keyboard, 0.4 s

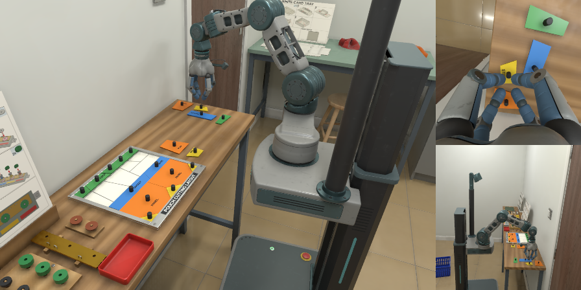R -51 565 1320, 0 100 0, -83 0 -55, 22, tips 0 -20 157, 20 0 157, 0 20 157, -20 0 157. Base. Camera 634, 2 53 85, 100 -3 0

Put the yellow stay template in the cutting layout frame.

> f8 x1
